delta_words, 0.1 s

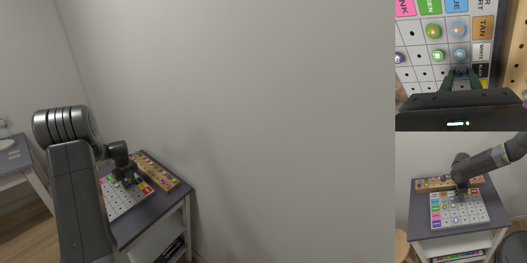R -356 651 598, 0 100 0, 66 0 75, 35. Camera 685, 0 49 87, 100 0 0

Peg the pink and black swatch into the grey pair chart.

R up 12 tipaway 0
